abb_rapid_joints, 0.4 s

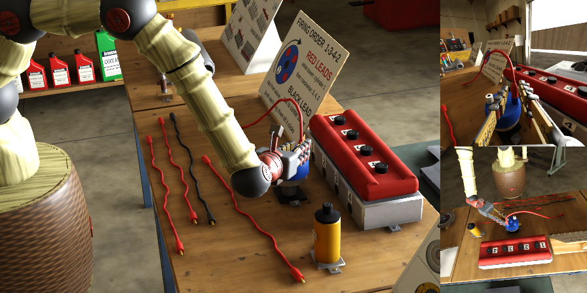R joints 29 33 44 76 94 73 29, 714 -76 152, 63 74 -24, 76 -65 -2, 27. Torso joints 261. Camera 213 -1482 951, 19 86 -47, 97 -25 -6
MoveAbsJ [29.1,33.3,43.6,75.8,94.0,72.8,28.9], vmax, fine, tool0;
g_MoveTo 26.6;
Set_torso [261.2];

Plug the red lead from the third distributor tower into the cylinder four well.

MoveAbsJ [34.0,24.6,45.7,82.1,86.4,72.7,20.3], vmax, fine, tool0;
